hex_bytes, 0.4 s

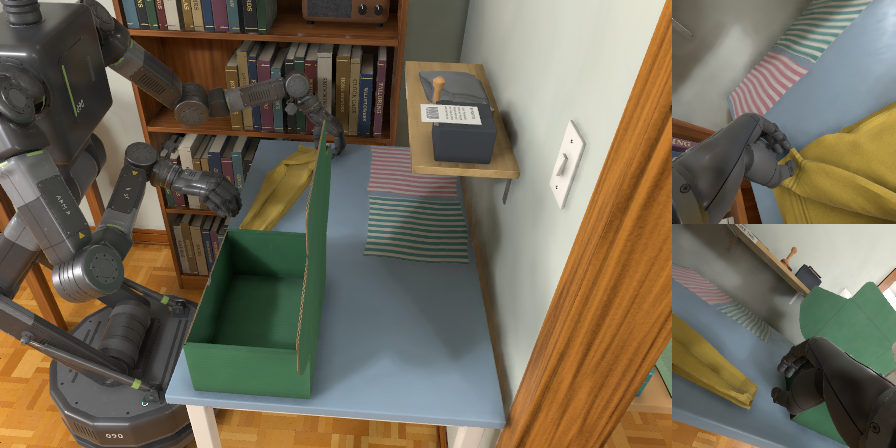R -240 762 1012, 49 87 -8, 86 -50 -13, 25, tips 15 27 124, 21 67 125, 4 67 125, -12 68 122, -28 69 109. L -15 839 1401, -5 100 1, -96 -5 28, 18, tips 15 -32 123, 21 -64 125, 4 -64 125, -12 -62 121, -27 -64 109. Base. Camera 1623, 1 62 78, 100 -1 0

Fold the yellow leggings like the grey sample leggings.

800800800800800800BE280080080080080080080080080080080080080080080080082B7FE800800800E688007D67FB8008287FE8008307FE8008338007FF82F800800800800
